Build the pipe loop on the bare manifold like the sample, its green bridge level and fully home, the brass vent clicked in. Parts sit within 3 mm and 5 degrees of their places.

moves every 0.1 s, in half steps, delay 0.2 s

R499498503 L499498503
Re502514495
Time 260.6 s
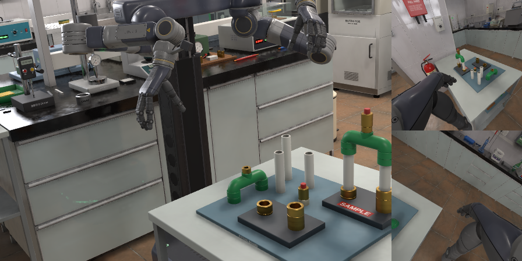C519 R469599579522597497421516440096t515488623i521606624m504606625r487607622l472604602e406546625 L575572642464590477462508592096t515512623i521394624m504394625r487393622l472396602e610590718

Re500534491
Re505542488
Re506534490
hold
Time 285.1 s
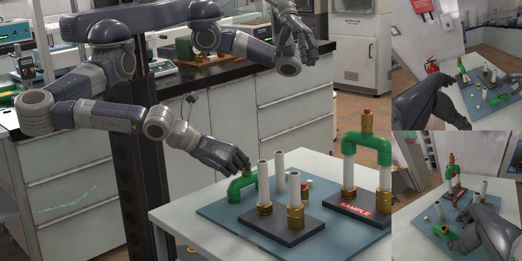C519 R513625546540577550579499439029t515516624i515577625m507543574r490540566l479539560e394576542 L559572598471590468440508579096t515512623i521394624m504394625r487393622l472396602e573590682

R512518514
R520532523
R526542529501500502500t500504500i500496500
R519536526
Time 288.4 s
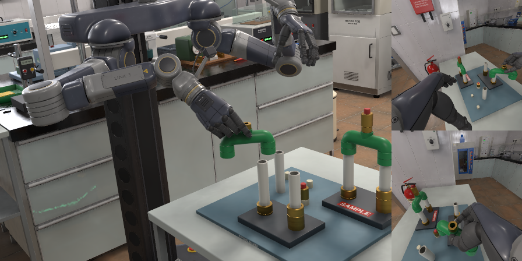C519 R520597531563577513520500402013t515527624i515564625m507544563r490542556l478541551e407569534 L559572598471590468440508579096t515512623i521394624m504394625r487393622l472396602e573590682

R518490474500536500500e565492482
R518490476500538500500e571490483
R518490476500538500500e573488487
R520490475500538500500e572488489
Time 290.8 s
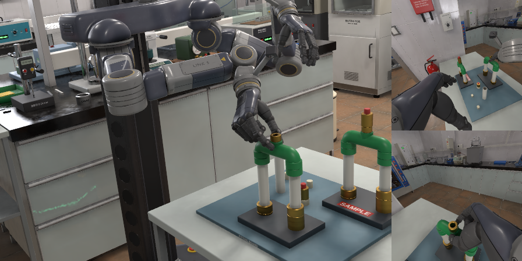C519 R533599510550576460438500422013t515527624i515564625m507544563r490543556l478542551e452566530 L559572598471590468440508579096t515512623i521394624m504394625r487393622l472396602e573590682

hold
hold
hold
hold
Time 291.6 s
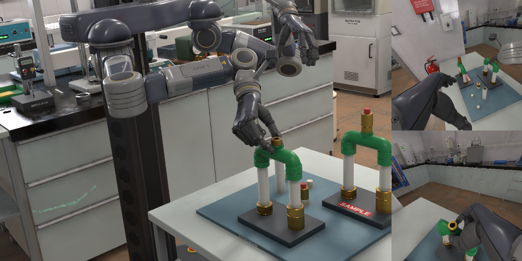C519 R534601511550576460438500422013t515527624i515564625m507544563r490543556l478542551e452568531 L559572598471590468440508579096t515512623i521394624m504394625r487393622l472396602e573590682

R498506501t500503499i500497499
R498504501t500499500i500501500
Rt500498500i500502500
Rt500497500i500504500
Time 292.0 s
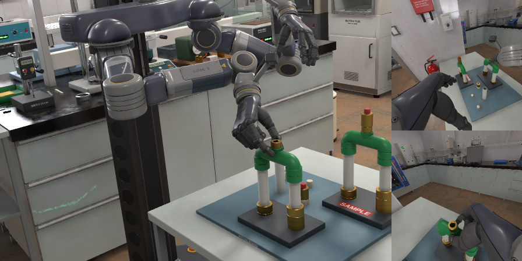C519 R533602511551576459438500422014t516525624i515565625m507544563r490543556l478542551e451569531 L559572598471590468440508579096t515512623i521394624m504394625r487393622l472396602e573590682

Rt500496500i500504500
Rt500490500i500511500m500499505r500500503l501498503
Rt500492500m500498507r500499504l500499503
Rt500496500m499498507r500498507l501498505
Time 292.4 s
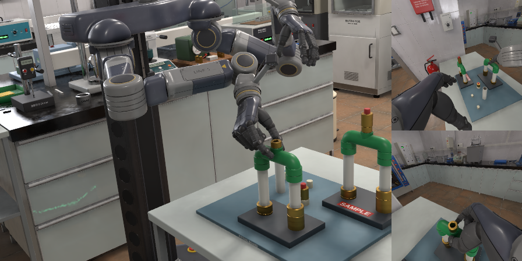C519 R533603510550576460438500422022t515521624i515571626m507544564r490542556l478542552e451569531 L559572598471590468440508579096t515512623i521394624m504394625r487393622l472396602e573590682

Rm499500506r500499504l500499503
Rm499501505r500500504
Rr500500502l500500502
R497498504r500500502
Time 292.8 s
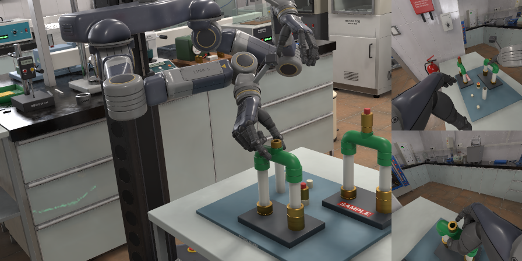C519 R533603511550576460438500422029t515516624i515577625m506543572r490541562l478540556e451569531 L559572598471590468440508579096t515512623i521394624m504394625r487393622l472396602e573590682

Rr500500502
R498498501l500500502
R495494503r500499501e503494501
R491486508r500499501e496486497
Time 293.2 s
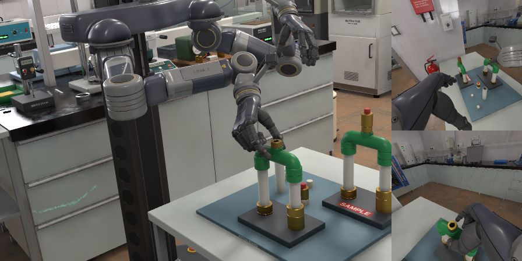C519 R533602511550576460438500422029t515516624i515578625m506543574r490541565l478540558e451569531 L559572598471590468440508579096t515512623i521394624m504394625r487393622l472396602e573590682

R482472517t500502500i500497500l501500501
R472458527501496502500t500507499i500493499m500500498r500500499l501500499
R471456539500488504500t500502500i500498500m501500500r500501500l501500500
R480470550502478508500t500506499i500494499m500500499r500500499l500500499
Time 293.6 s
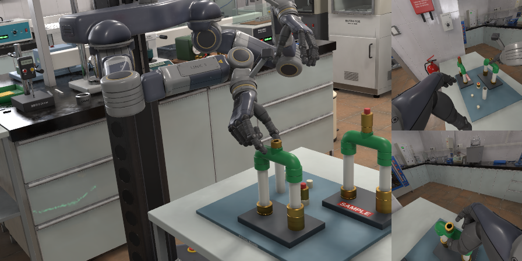C519 R530597514551577460439500421026t515518624i515575625m506543574r490540566l479540559e449565530 L560572598471590468440508579096t515512623i521394624m504394625r487393622l472396602e573590681

R490482556502472512500t500498501i500502501m500500501r500500501l500499501e489480497
R497486559503468514500i500502500m500500501
R502490556503466514500
R508494551502466512500
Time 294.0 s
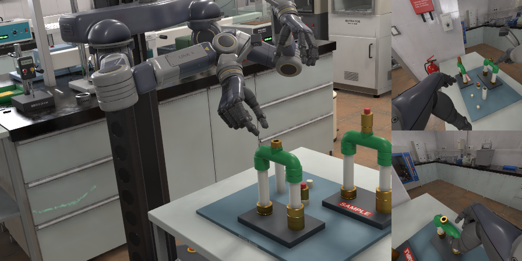C519 R527592526551581472456497410024t515520624i515574626m506543574r490540566l479539560e446561529 L559572598471590468440508579096t515512623i521394624m504394625r487393622l472396602e573590682

R518498545502466512500
R527504540503466514500e510490501
R536508535503466514500e515488503
R543510531502466512500
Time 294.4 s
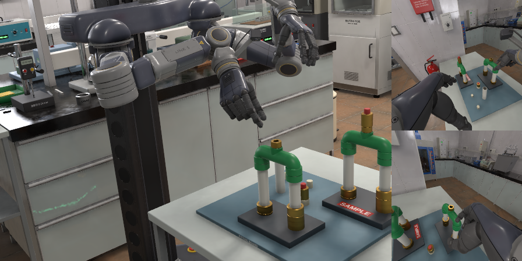C519 R531592537548587487481495402025t515519625i515575625m506543574r490540566l479539560e447560529 L559572598471590468440508579096t515512623i521394624m504394625r487393622l472396602e573590682

R545516527504466511500
R548524524504466511500
R545542511502470512500
R542568493501474511500e511524503
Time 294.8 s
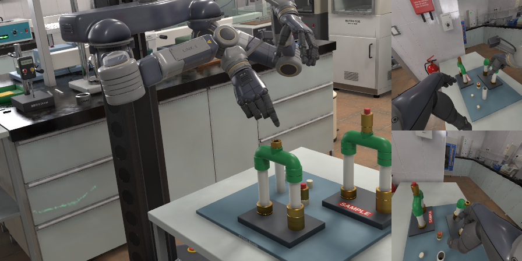C519 R541596543540592501507497400025t515519625i515575625m506543574r490540566l479539560e452560530 L559572598471590468440508579096t515512623i521394624m504394625r487393622l472396602e573590682

R535586476501482506500e504538503
R526592465501490502500e502546503
R519588464501494502500e497542502
R513576465e497540504
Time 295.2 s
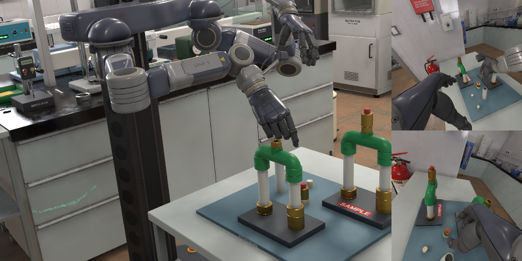C519 R549614539534594507522500402025t515519625i515575625m506543574r490540566l479539560e453568531 L559572598471590468440508579096t515512623i521394624m504394625r487393622l472396602e572590682

R510558474e500532504
R506538483499500498500e502520503
R502520492
R498506497500500500500
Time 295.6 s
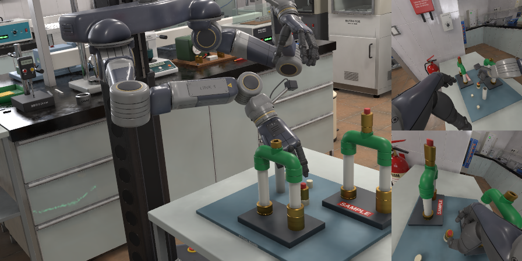C519 R552627533533594508524500403025t515519625i515575625m506543574r490540566l479539560e453574532 L559572598471590468440508579096t515512623i521394624m504394625r487393622l472396602e573590682

hold
hold
hold
R499504503
R499514503
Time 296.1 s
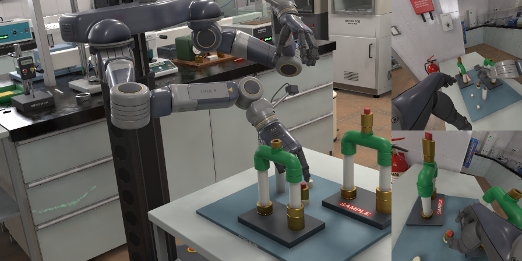C519 R552628533533594508524500403025t515519625i515575625m506543574r490540566l479539560e453575532 L559572598471590468440508579096t515512623i521394624m504394625r487393622l472396602e573590682

R499528503
R502540503
R501544502e506520506
R499544503t500505500i500497500e506516506
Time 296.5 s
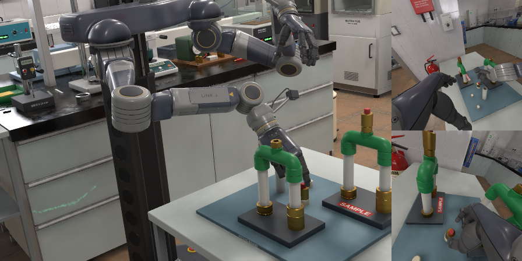C519 R553634533533594508524500403025t515519625i515575625m506543574r490540566l479539560e454578533 L559572598471590468440508579096t515512623i521394624m504394625r487393622l472396602e573590682

R499532503t500506500i500496500
R499518503t500506500
R497506499t500505500i500496500
Rt500505500i500496500
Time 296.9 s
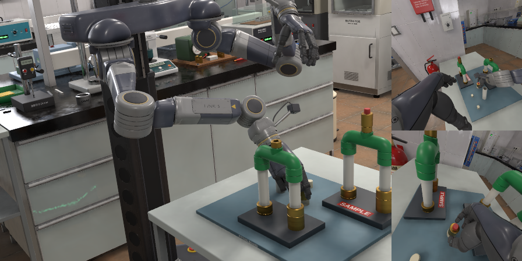C519 R553642533533594508524500403019t515524625i515572625m506543574r490540566l479539560e454581534 L559572598471590468440508579096t515512623i521394624m504394625r487393622l472396602e573590682

R498500501t500505500i500496500
Rt499500499i499496500
Ri499496500
Ri500496500
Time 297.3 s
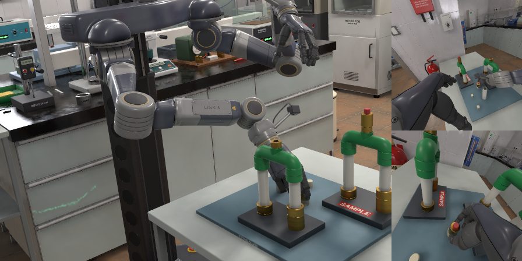C519 R553642533533594508524500403013t515527625i515568625m506543574r490540566l479539560e454581534 L559572598471590468440508579096t515512623i521394624m504394625r487393622l472396602e573590682

R499498498t500499500i501495500
R499498498500498500500i500495500
Rt500503500i500497499
Rt501508498i501495498m500500497r500500497l500501498
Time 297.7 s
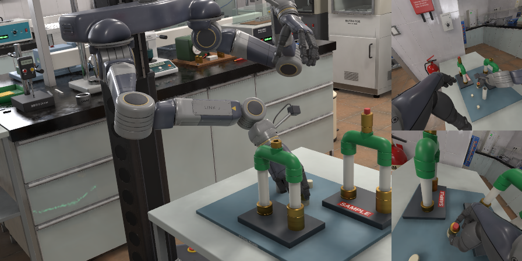C519 R553642533533594508524500403013t515525624i515564626m506543574r490540566l479539560e454581534 L559572598471590468440508579096t515512623i521394624m504394625r487393622l472396602e573590682

Rt501506499i501498499l501500497
Rt500507499i500496499m500500497r500500497l501500497
R498492501t500506499i500495499m500500497r500500497l501500497
R498482501m500500497r500500497
